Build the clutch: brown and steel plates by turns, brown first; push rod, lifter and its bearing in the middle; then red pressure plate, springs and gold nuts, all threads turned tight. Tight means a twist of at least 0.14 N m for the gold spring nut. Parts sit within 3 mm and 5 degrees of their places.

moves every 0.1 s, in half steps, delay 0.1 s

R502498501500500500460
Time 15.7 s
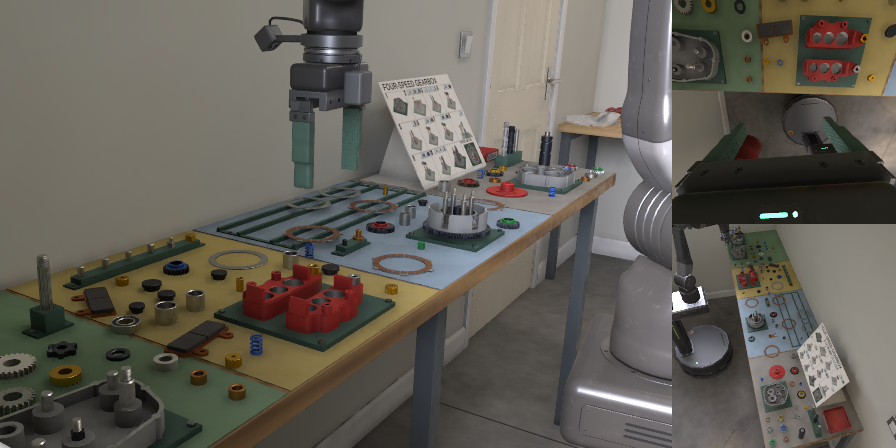C516 R500551465500600500544500590110e586459467

R505504510500502500460
R512512526500504500460
R518522550500506500500
R526530571500510500460
R531536584500512500478
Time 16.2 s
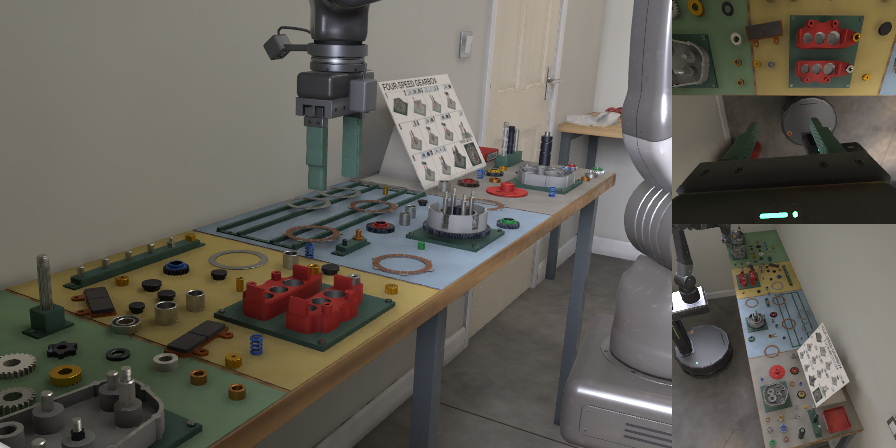C516 R504557478500600500549500587052e587458469

R533538590500512500500
R533540590500512500500
R533540590502512501500
R533540590502512501500
R533540590500514500500
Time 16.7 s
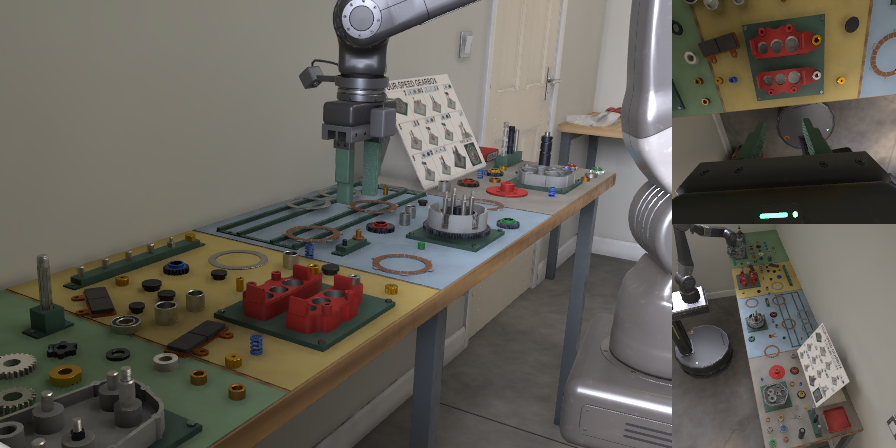C516 R512567500500600500558501581052e586459475

R531540589501514498500
R530540591503512499500
R533540590502512501500
R533540590502512501500
R531538589500512500500
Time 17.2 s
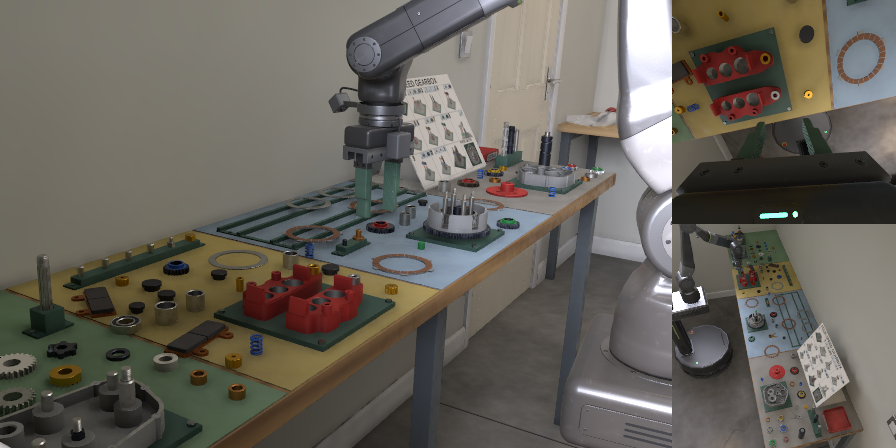C516 R520578525500600499568501574052e580461485

R531538589501512498500
R533540590503514499500
R531540589502514501500
R532540587500512500500
R531540589503512499500
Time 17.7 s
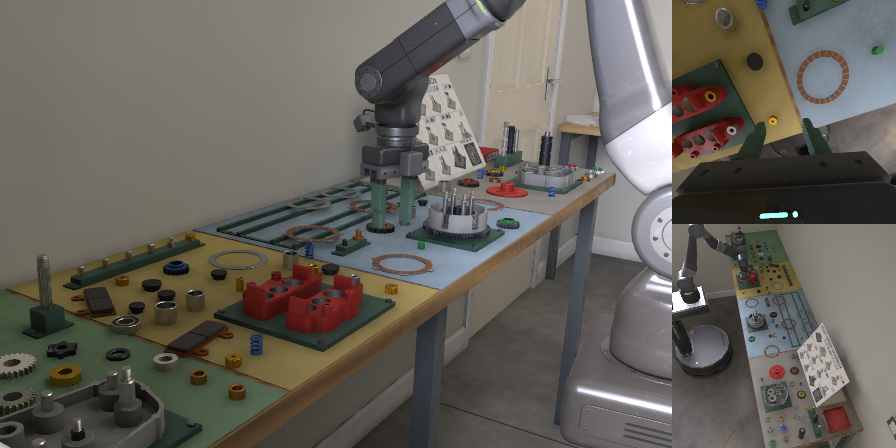C516 R529591552500600499577501564052e572467500

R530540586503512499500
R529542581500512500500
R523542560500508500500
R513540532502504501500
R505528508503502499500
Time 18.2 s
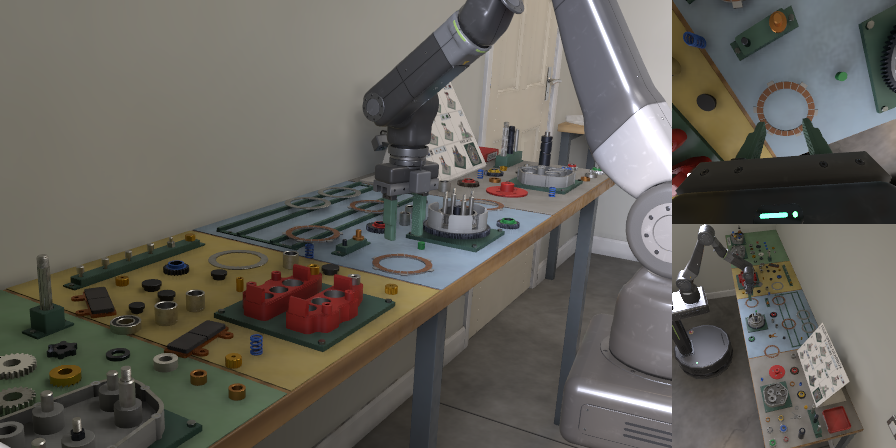C516 R534601568500600499581501558052e567475515

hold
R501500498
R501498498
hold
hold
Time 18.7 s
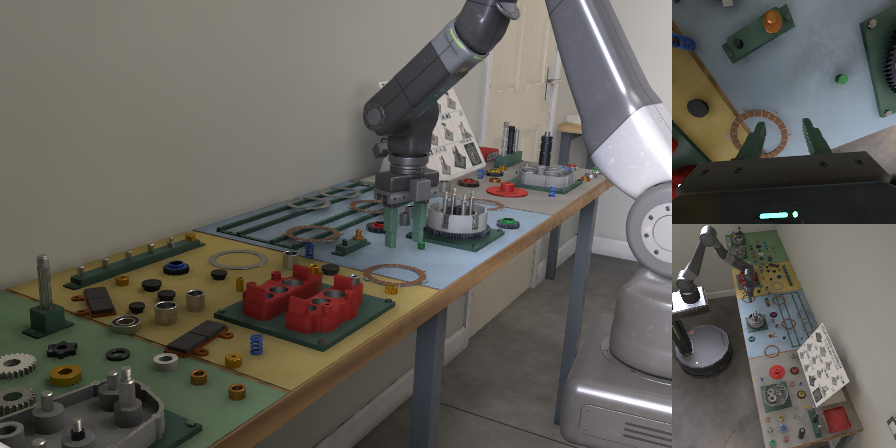C516 R534603569500600500582500558052e567476515

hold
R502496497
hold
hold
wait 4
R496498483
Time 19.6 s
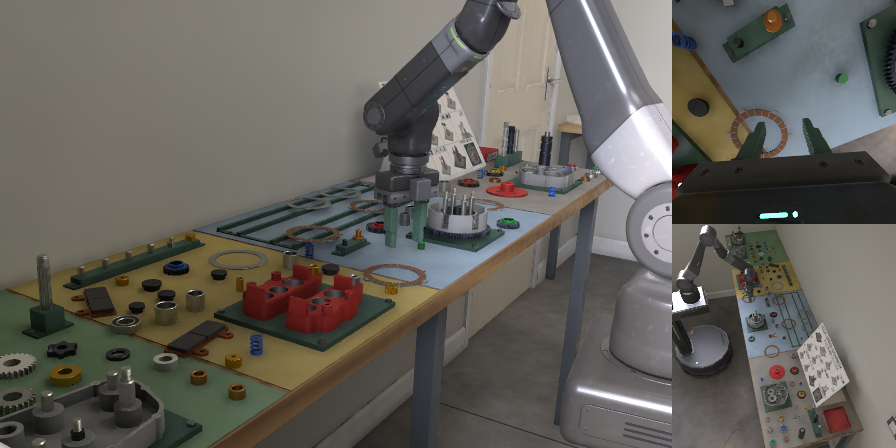C516 R534603568500600500582500558052e567475515

R490496467
R484494447
R480496435
R484500444499500502500
R489504465
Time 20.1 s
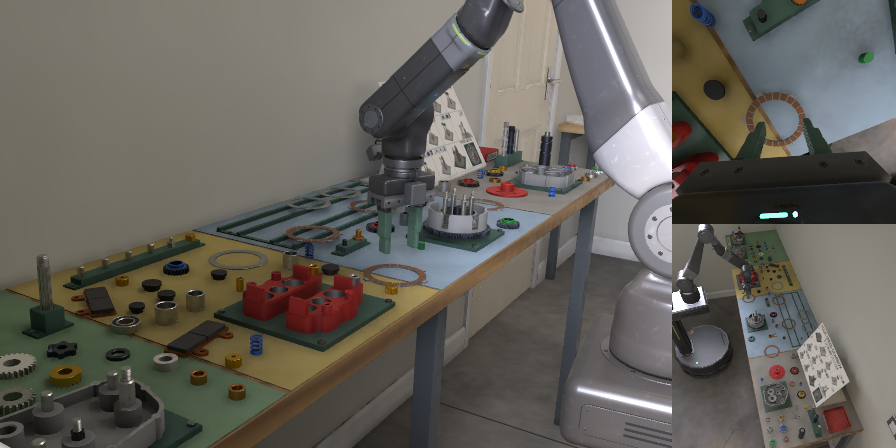C516 R530602555500600500582500558052e566473508

R497502482
R500500493500500500500
hold
hold
hold
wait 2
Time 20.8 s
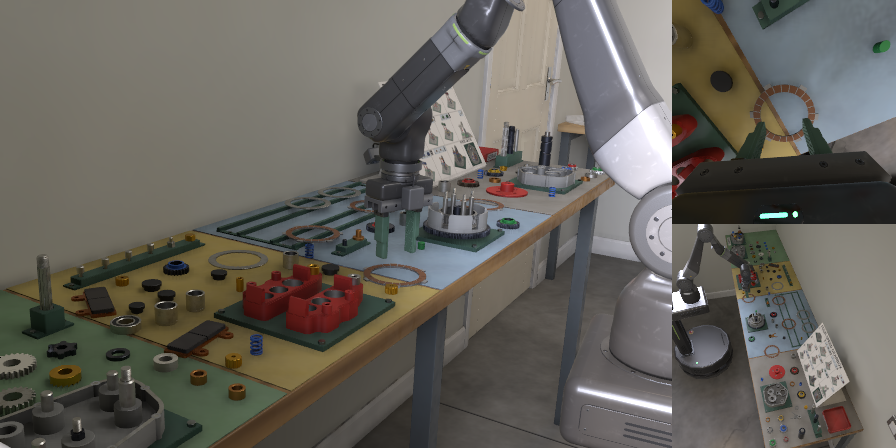C516 R530603554500600500582500558052e565472507

hold
R501510498
R501522498
R501534498500502500500
R503538499
R503534499
R501524498502500501517
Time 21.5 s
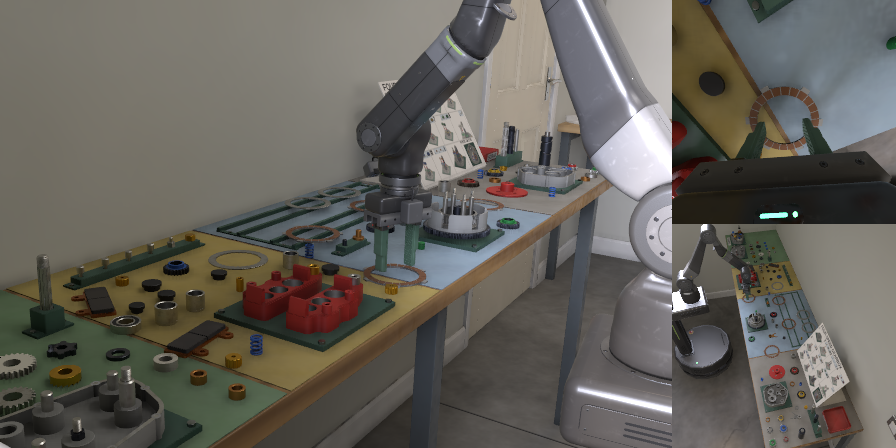C516 R530611554500600500582500557052e560477511

R501512498
R501504498500498500500
hold
R503504499
hold
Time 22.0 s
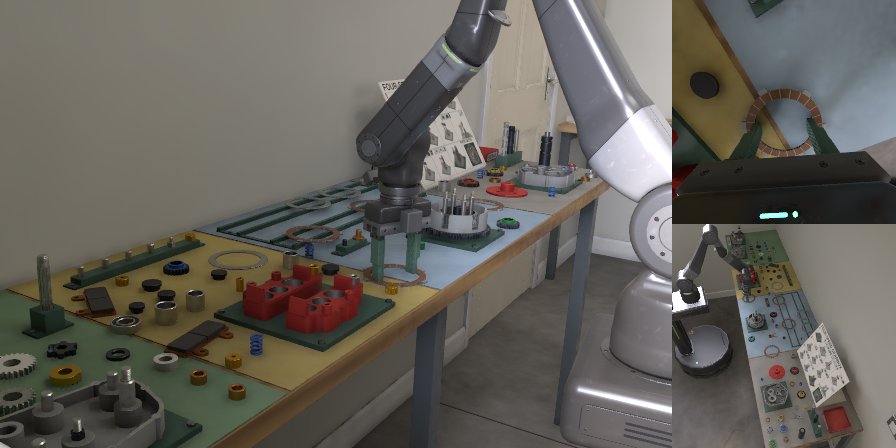C516 R529613554500600500582500558064e560477511

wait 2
R503484499
R503460499
R503428499
R505410503
R519416529500492500500
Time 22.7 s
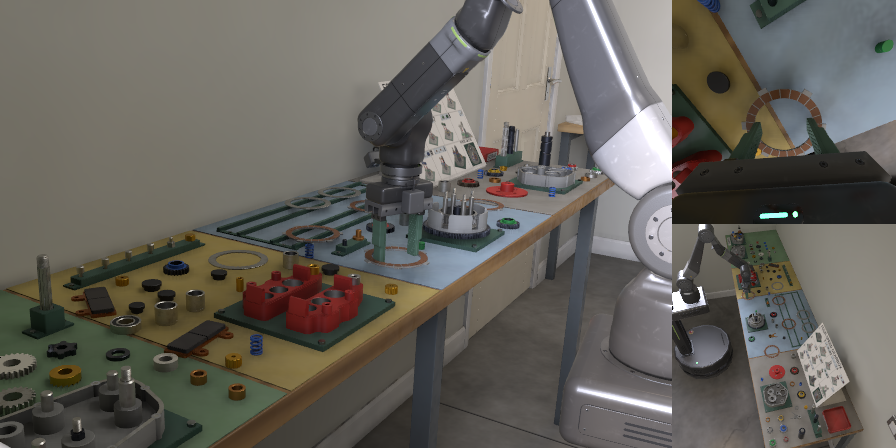C516 R530599554500600500582500558064e568471506

R534436558500486500500
R546458577500482500500
R552472586500480500500
R555478588500480500500
R555480588501478498500
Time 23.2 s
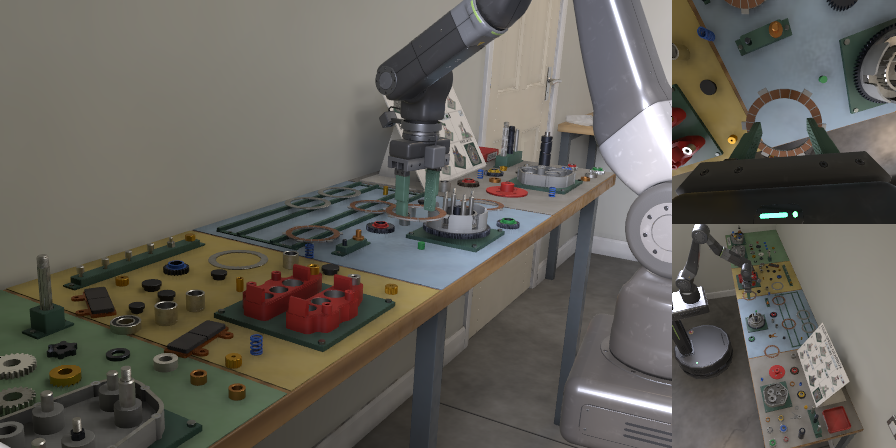C516 R543587577499600499569501572064e576470512

R555484588501478498500
R554488590501478498500
R556494591502478501500
R554500590502480501500
R554502587501480498500
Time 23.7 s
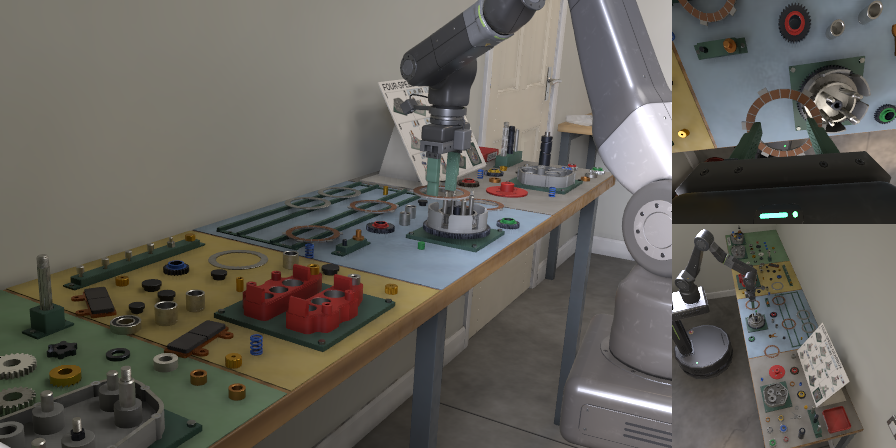C516 R557585600499600500555501584064e581476527

R551502583501480498500
R542502565502484501500
R528500542502490501500
R513498520
R504498505501498498500
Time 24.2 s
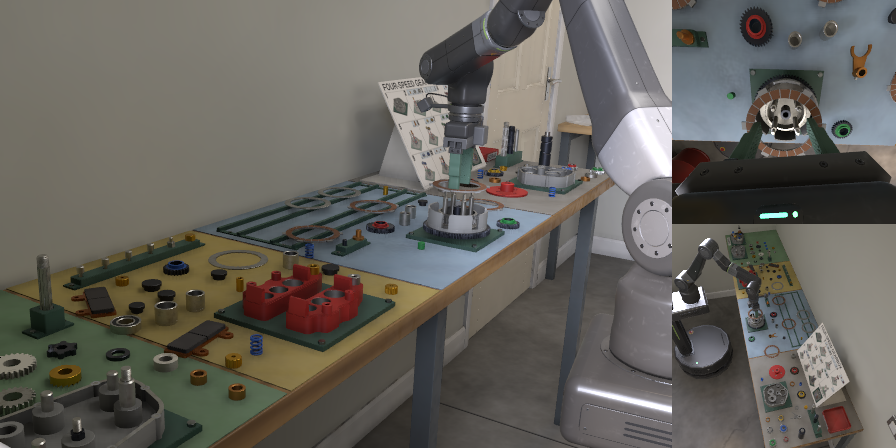C516 R566586616500600500544500590064e583482537

hold
hold
hold
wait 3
R500510496
R499524494500502500500
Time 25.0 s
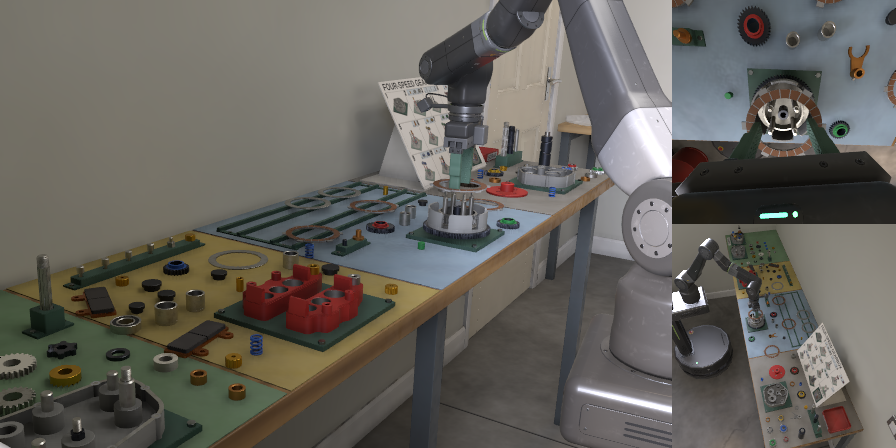C516 R566587616500600500544500590064e583482537

R498538496
R499544497
R502536497
R502522497
R501514498
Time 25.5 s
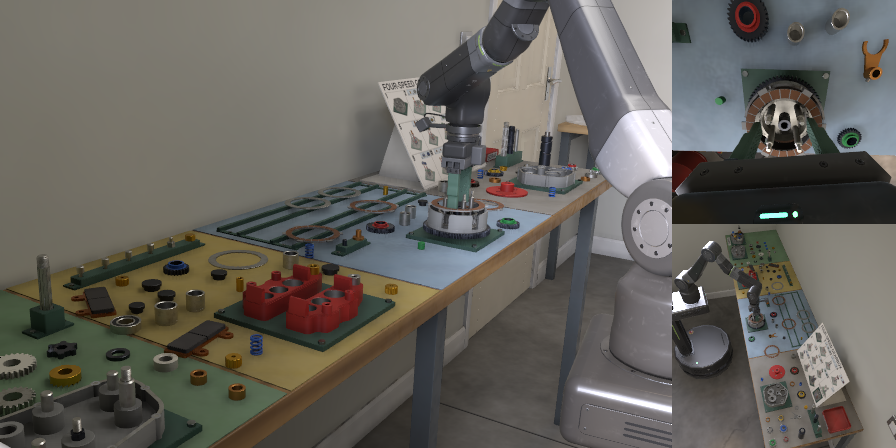C516 R566597616500600500544500590064e581486541

R501512498
hold
hold
hold
R499498497502500501495
hold
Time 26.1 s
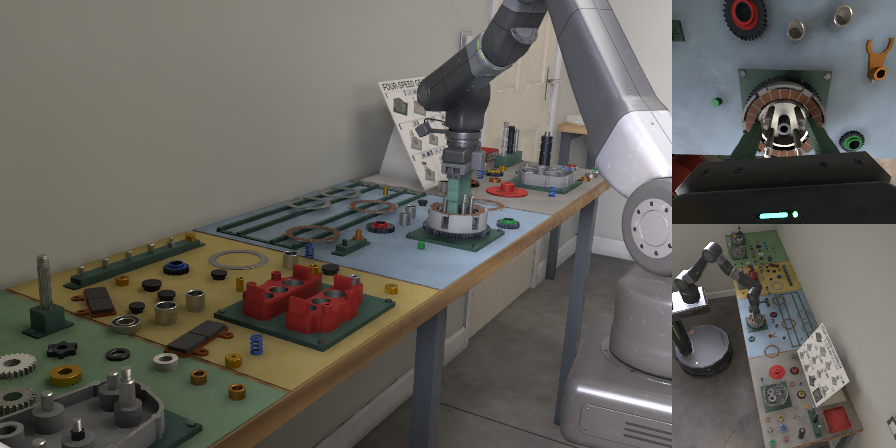C516 R566599616500600500544500590064e581486541

R500498496500500500500
hold
R501498498
hold
hold
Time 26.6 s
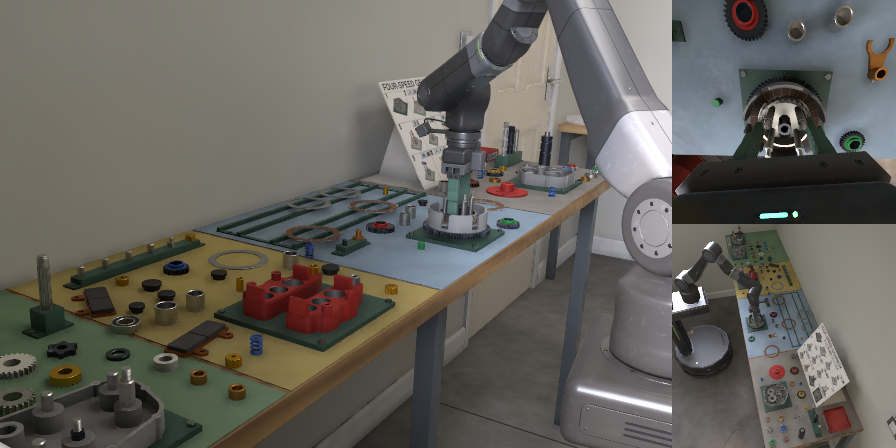C516 R565599616500600500544500590059e581487541

hold
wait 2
R501480498
R499458497
R489434491
R472426484500502500491
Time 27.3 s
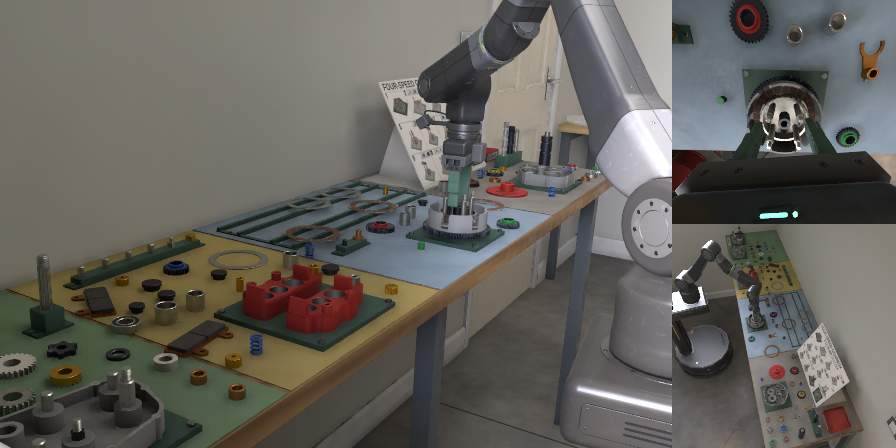C516 R564589615500600500544500590059e582483538

R444452473
R418484461500504500500
R405502455500506500500
R405504455
R405504455500504500500
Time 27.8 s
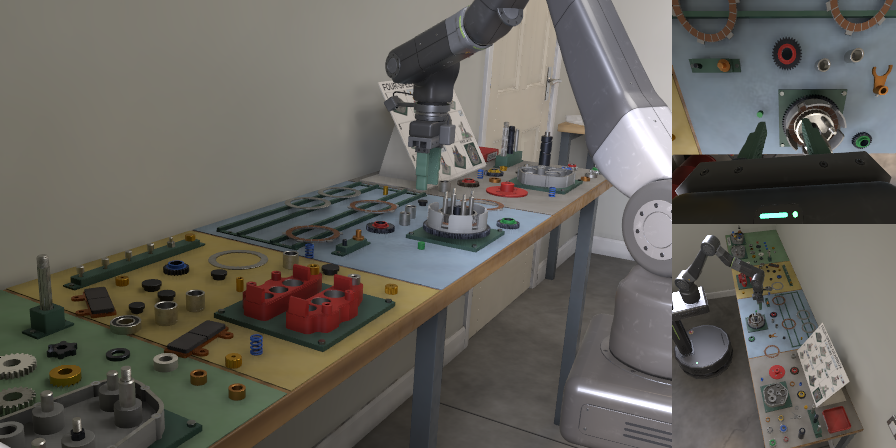C516 R543586606500600500548500588050e573481531

R405504455499504502500
R405504455499504502500
R405504455502504501500
R405502455502506501500
R405502455
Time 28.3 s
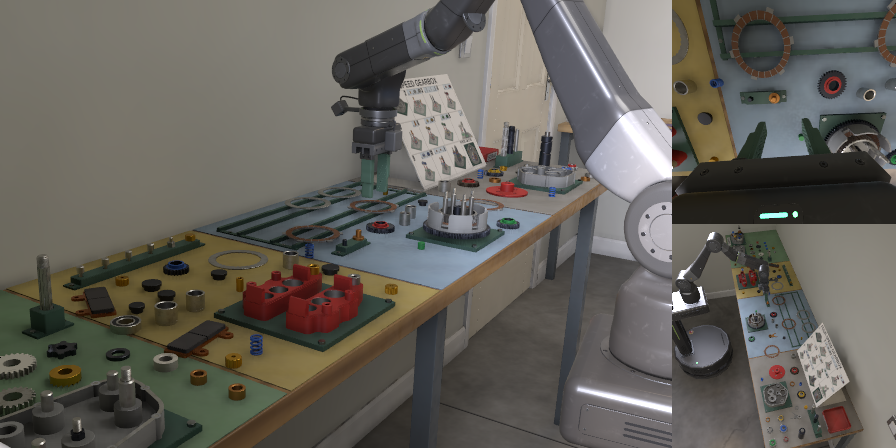C516 R514587593500600501552499585050e561484525

R405504455499504502500
R405504455500504500500
R405502455500504500500
R405502455499504502500
R407502457499506502500
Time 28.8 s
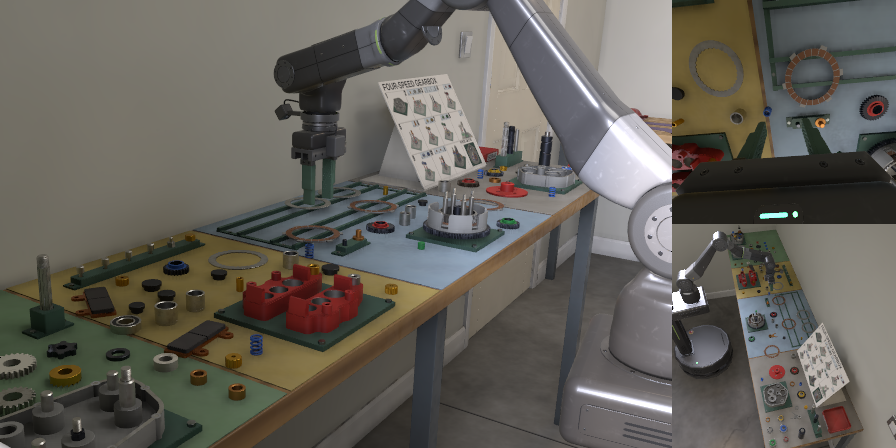C516 R488588581500600500555500583050e547491520

R407504457
R405506455502504501500
R407510457500504500500
R421532464500504500500
R439554473
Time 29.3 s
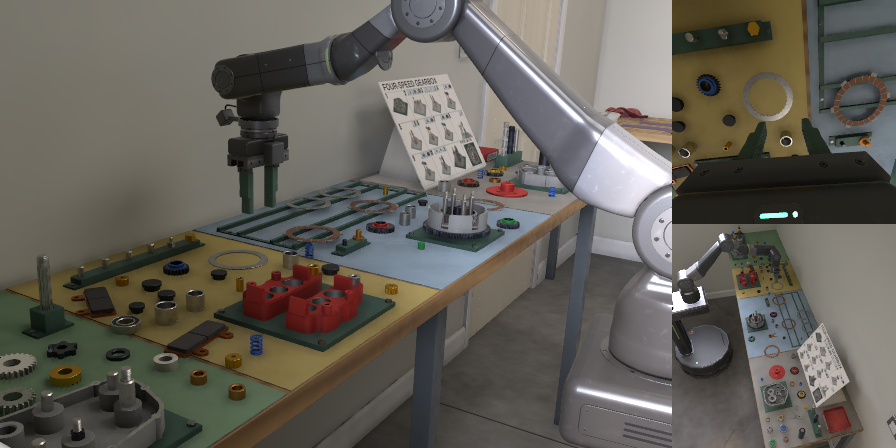C516 R464594570501600500559499581050e533503515

R466556483501502503500
R488544492
R501524498
hold
hold
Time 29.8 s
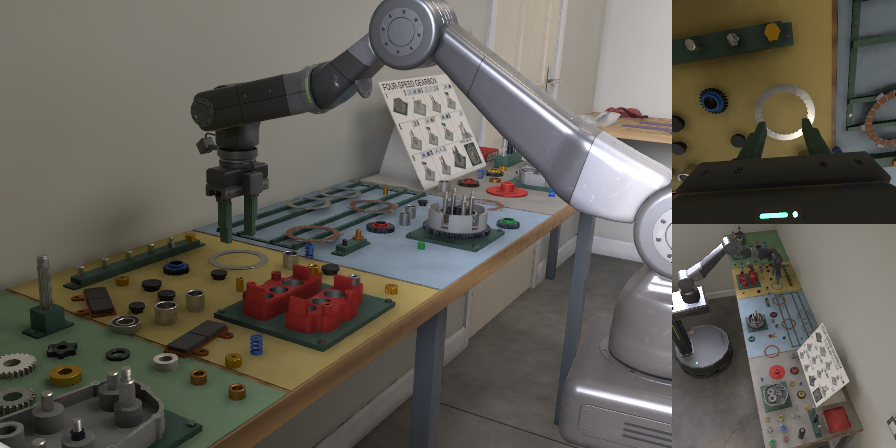C516 R460602568500600500559500581050e529509515

hold
hold
hold
R502498501
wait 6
R503510499498500499500
R503522499
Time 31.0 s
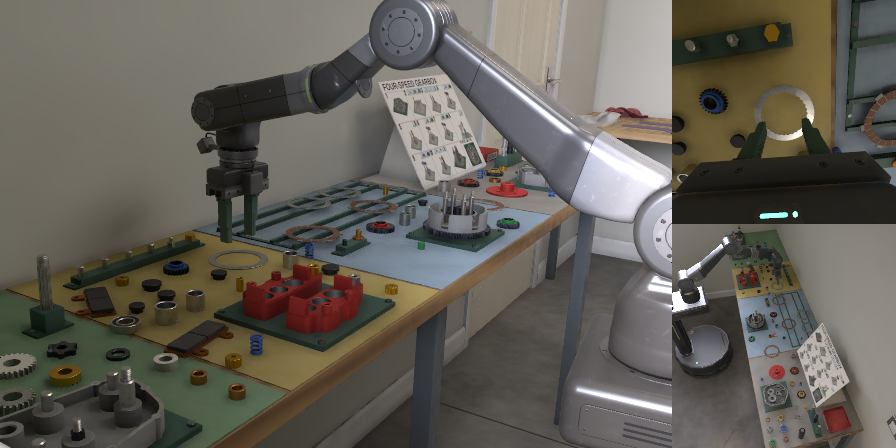C516 R461604569500600500559500581050e528510515

R502534501
R503540499500502500500
R503536499
R501524498500500500515
R501512498
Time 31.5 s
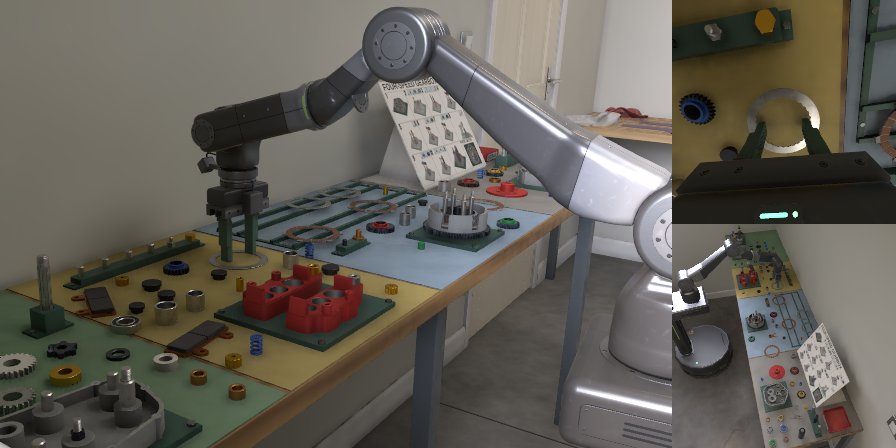C516 R461612569501600499560500580050e526515517

hold
hold
hold
hold
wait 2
R503482499
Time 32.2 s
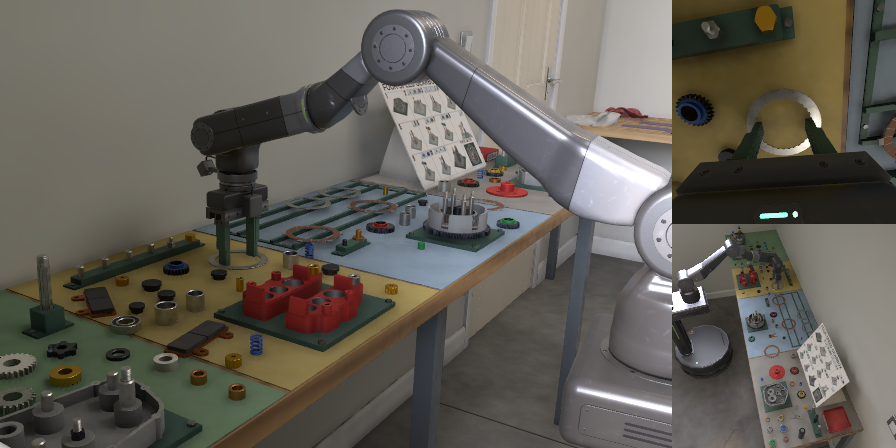C516 R460613569501600500560500580059e526515517

R503456499
R504420500
R511402505
R543418518502498501500
R577448533
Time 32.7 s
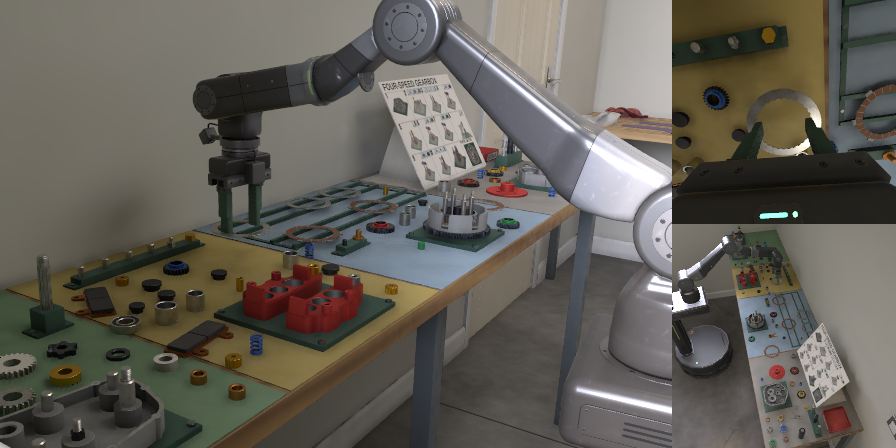C516 R464594571500600500559500581059e532504515

R596470540500498500500
R602482542
R603486543
R605486544500498500500
R605488544
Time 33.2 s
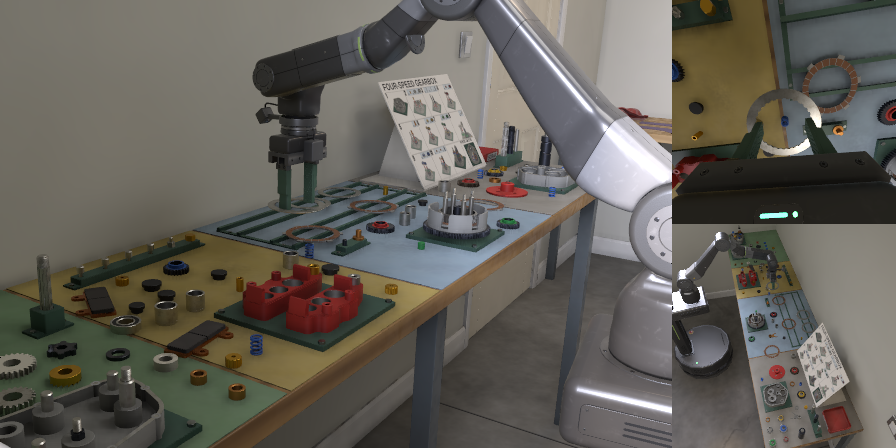C516 R492589583500600500558500582059e548491520

R603488543
R603486543499498497500
R602486544
R603488543500498500500
R603488543
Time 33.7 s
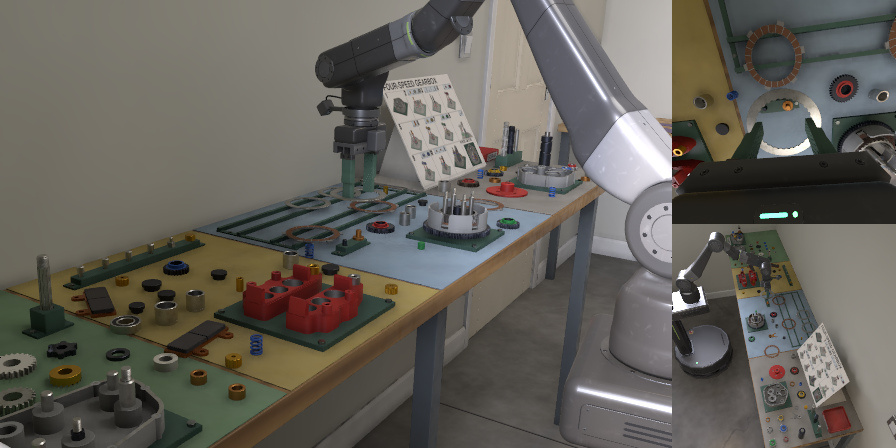C516 R523586597500600499556501583059e563484526

R603490543501498498500
R602492542501498498500
R602496542
R603498543500498500500
R603500543
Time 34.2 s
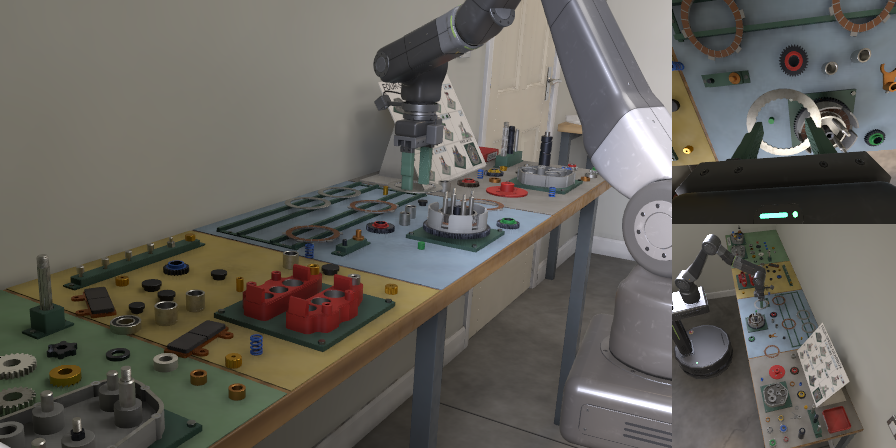C516 R548585608500600499555501584059e576481532

R598502539
R576502530501498498500
R552500519
R525498509
R509498501
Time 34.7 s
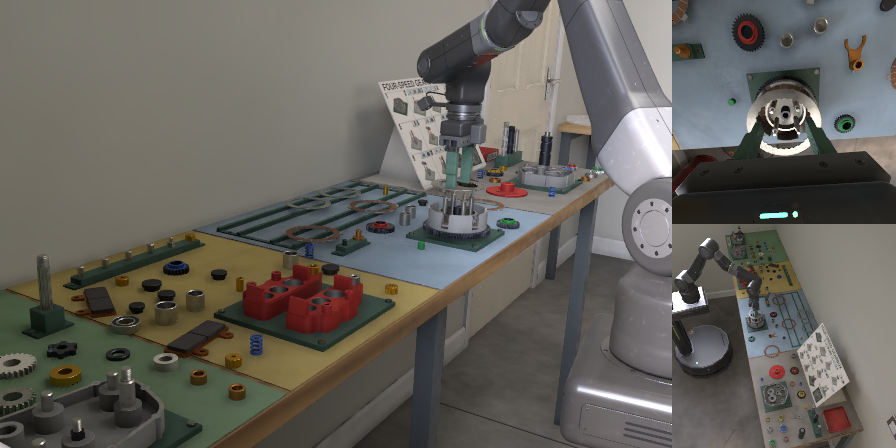C516 R566586616500600499554500584059e583482537

hold
hold
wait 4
R500498496
hold
R499496497
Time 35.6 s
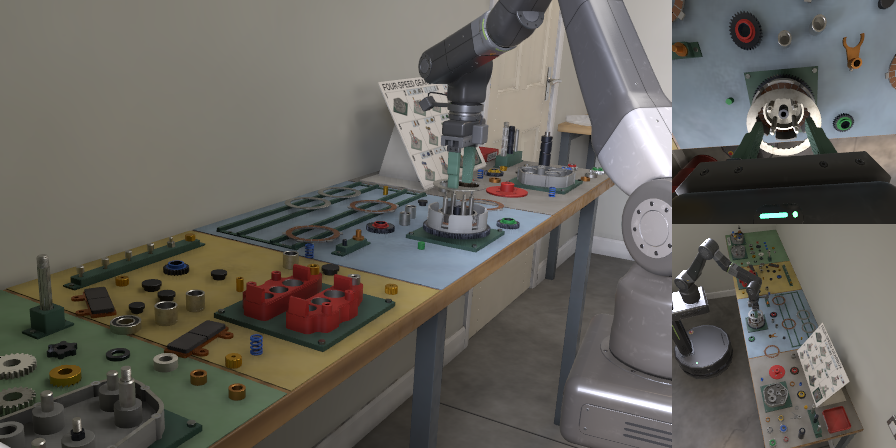C516 R566586616501600499554500584059e583482537

hold
hold
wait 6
R502512497502502501500
R502528497
R502540497
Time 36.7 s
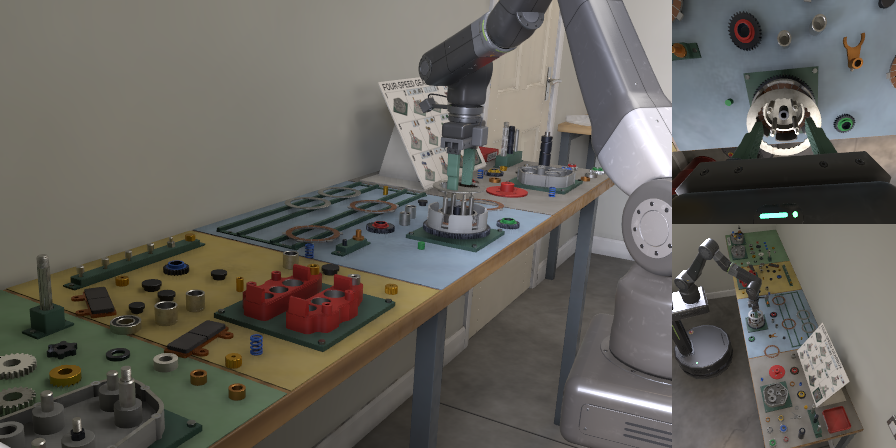C516 R566590616500600500555500584059e583483538

R500546496
R500538496
R501524498
R501514498
R502512497
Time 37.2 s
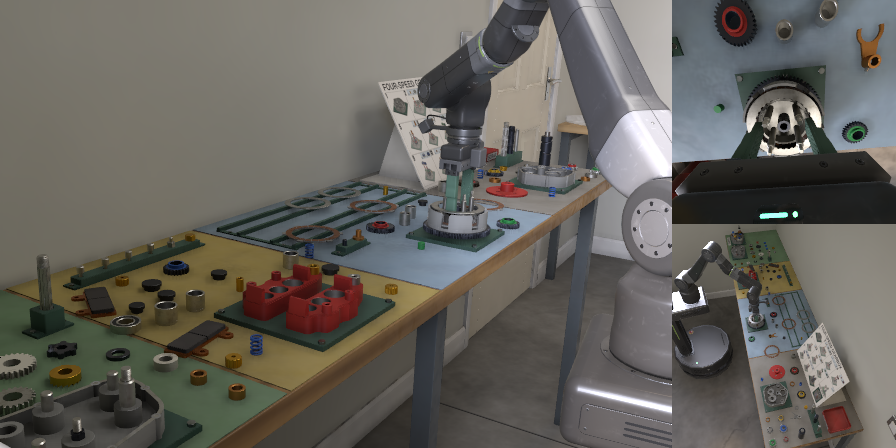C516 R566598616500600500555500584059e581486541

hold
hold
hold
R499498497500500500495
hold
hold
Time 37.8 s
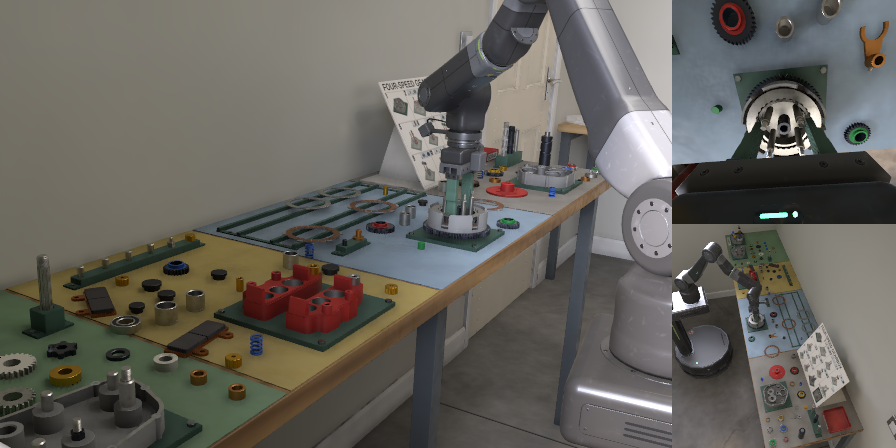C516 R566599616500600500555500584060e581487541

R501498498
hold
hold
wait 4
R501480498
R501460498
